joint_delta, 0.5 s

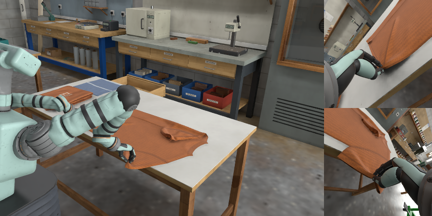R joints 128 65 -141 136 -165 82 -59, 464 -270 822, 9 -4 -99, 85 -51 10, 0, tips 14 38 101, 18 49 105, 4 48 105. L joints 65 61 -56 112 56 -81 91, 590 191 823, 14 0 -99, -99 4 -14, 0, tips 15 -38 102, 18 -49 105, 3 -43 103. Torso joints 160. Base. Camera -353 -1010 1575, 76 51 -40, 57 -82 3

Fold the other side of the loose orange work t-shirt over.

R544461444517512474555500t504527483i498477488m500488494 L488512502530492492518500t503473483i499525487m502506496 B500500500
